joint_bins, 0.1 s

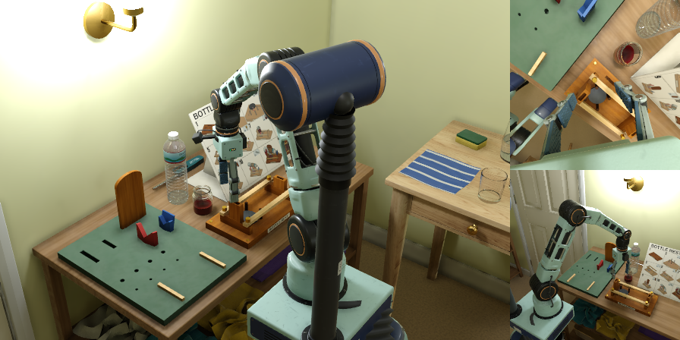R joints 27 25 2 105 -1 51 -81, 460 -198 922, 0 0 -100, 84 -54 0, 88. Torso joints 309. Base. Camera -569 975 1964, 53 -66 -53, -78 -62 0

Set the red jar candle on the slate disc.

130 131 131 123 126 131 116 162 128 128 128 128
